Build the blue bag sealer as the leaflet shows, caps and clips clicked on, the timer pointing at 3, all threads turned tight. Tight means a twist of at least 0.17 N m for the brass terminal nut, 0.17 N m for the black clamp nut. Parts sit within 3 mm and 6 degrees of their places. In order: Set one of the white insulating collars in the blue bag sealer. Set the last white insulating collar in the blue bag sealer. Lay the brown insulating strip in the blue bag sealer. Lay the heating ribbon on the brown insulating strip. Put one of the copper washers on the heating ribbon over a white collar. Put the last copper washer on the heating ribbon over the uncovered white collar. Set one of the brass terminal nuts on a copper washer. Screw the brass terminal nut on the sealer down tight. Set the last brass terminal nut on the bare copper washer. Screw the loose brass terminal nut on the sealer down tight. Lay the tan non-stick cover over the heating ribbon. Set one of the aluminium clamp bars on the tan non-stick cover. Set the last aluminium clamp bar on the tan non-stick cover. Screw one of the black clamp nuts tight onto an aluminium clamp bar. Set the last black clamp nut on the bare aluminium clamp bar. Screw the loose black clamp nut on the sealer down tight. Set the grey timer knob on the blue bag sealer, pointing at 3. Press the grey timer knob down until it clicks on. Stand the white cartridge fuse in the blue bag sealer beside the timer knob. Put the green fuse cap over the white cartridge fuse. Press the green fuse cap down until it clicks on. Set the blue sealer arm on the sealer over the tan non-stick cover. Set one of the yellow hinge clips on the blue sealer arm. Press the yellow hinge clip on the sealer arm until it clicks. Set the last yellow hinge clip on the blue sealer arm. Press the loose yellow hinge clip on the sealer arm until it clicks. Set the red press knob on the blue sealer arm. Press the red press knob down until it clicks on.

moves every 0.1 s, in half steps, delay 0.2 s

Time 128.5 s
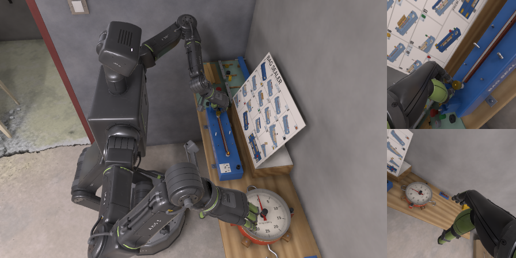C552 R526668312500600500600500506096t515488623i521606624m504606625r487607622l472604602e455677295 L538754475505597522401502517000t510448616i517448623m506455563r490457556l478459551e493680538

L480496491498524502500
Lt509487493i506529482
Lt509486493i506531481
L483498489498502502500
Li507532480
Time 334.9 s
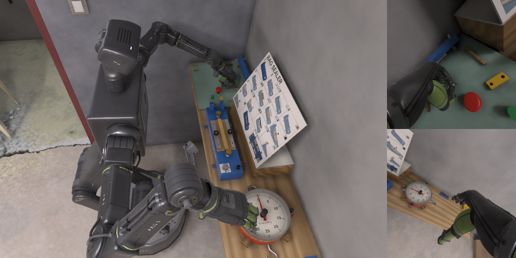C552 R525668311500600500600500506096t515488623i521606624m504606625r487607622l472604602e455677294 L555773537501600499400501500000t518463605i519447607m506456570r490460562l479460556e460702557

L498498500
L498494500500498500500m500500497r500499498l500500498
L500492502500492500500
L502492502500484498500
L502496502500476498500m500499499r499499499l500499499
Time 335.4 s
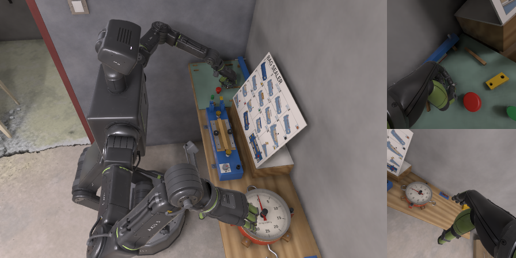C552 R525668311500600500600500506096t515488623i521606624m504606625r487607622l472604602e455677294 L555773537501600499400501499000t518463605i519447607m507456565r490459558l479460553e460702557

L500498502500470500500
L500498502500468500500
L502498504500472500500
L502500502500480500500
L500502500500488500500
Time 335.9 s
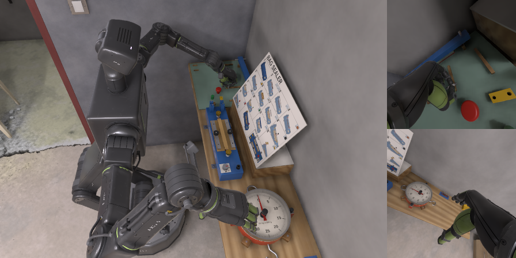C552 R525668311500600500600500506096t515488623i521606624m504606625r487607622l472604602e455677294 L555772538501600499403501474000t518463605i519447607m507455564r490458557l478459552e461703557

L498502500
hold
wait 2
L498500502
hold
hold
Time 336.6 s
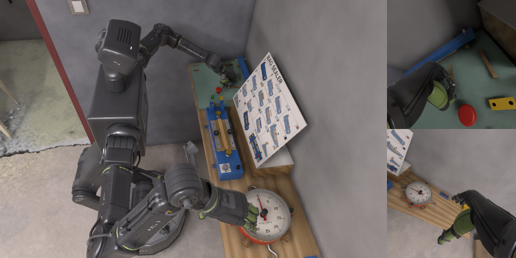C552 R525668311500600500600500506096t515488623i521606624m504606625r487607622l472604602e455677294 L556773538501600499406501467000t518463605i519447607m507455564r490458557l478459552e462704556

Lt500498500i501503499
Lt500499500i500501500
Lt500501500i500499500
Lt500504500i499497499
Lt500506501i499494500
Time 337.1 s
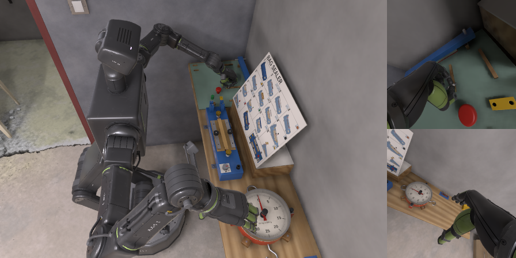C552 R525668311500600500600500506096t515488623i521606624m504606625r487607622l472604602e455677294 L556773538501600499406501467000t518464606i519447608m507455564r490458557l478459552e462704556

Lt500506501i499490500m500499503r500501504l500500502
Lt500502500i499490501m500501507l500500503
Li499492501m500502508l500501503
Lt500499500i500498501m500501506r500500502l501503504
Lt500499500i500502500m500500504r500501505l501502505
